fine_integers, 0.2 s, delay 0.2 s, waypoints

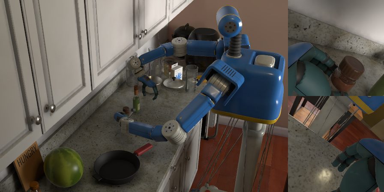R 521 39 161, 0 0 -100, -98 18 0, 57, tips 15 11 124, 21 83 126, 4 83 125. L 633 155 62, -2 -92 -38, -100 2 1, 35, tips 11 -22 124, 20 -71 125, 4 -73 125. Camera -166 1802 1194, 33 -81 -48, -93 -38 0
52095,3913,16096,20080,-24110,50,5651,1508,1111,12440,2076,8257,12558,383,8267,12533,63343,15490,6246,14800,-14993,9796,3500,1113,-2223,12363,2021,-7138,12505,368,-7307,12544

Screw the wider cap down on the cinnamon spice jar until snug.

52039,3925,15464,27366,-15346,34,5683,1528,1046,12440,2071,8251,12560,378,8291,12535,55918,7998,6211,14886,-14939,9893,1965,1605,-5979,10904,1997,-4548,11614,486,-5680,12029
